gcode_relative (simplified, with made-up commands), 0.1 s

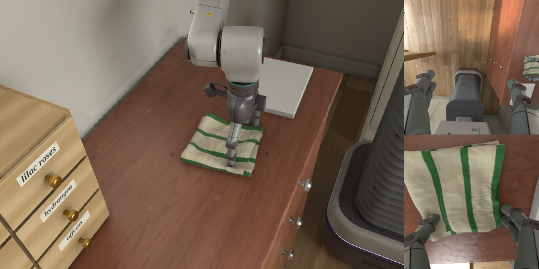R 501 -448 19, -4 0 -100, -100 -5 4, 111, tips 0 -67 145, 12 61 147, -12 62 147. L 564 -35 358, 0 0 -100, 0 -100 0, 126, tips 0 75 145, 12 -74 147, -12 -74 147. Camera 1054 -233 634, -61 -35 -71, -45 89 -4

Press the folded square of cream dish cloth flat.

T1 G91 G1 X0.2 Y0.6 Z9.8 A0.0 B0.0 C0.0 S110.3
T1 M100 (thumb) 0.0 -1.0 0.2
T1 M100 (index) 0.0 1.8 0.0
T1 M100 (middle) 0.0 1.3 0.0
